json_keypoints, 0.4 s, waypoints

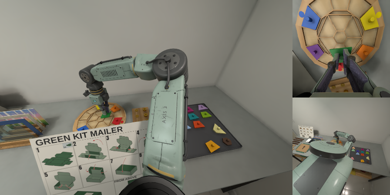R 631 309 890, 0 -1 -100, 100 -6 0, 10. Base. Camera 240 11 1352, 76 10 -64, 12 -99 0
{"arm": {"points": [631.1, 310.6, 1010.3, 615.5, 310.3, 890.4, 645.8, 308.6, 890.3]}, "base": [0.0, 0.0, 0.000]}

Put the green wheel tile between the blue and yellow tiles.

{"arm": {"points": [633.6, 436.6, 1003.2, 624.0, 438.1, 883.2, 643.9, 435.9, 883.3]}, "base": [0.0, 0.1, 0.000]}
